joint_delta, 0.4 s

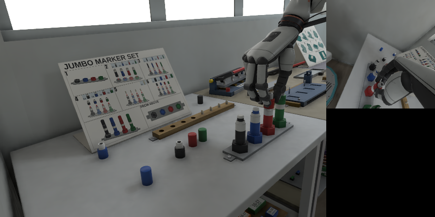R joints 12 1 108 9 94 -133, 488 41 966, -1 0 -100, 12 99 0, 17, tips 21 46 176, 34 84 178, 9 84 177, -14 58 84, -30 58 76. Torso joints 376. Base. Camera 60 553 1167, 87 -37 -32, -42 -90 -10

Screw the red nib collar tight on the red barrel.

R489350652610201914485t502519494i498491497m499491497r499502495l500502496 B500500500
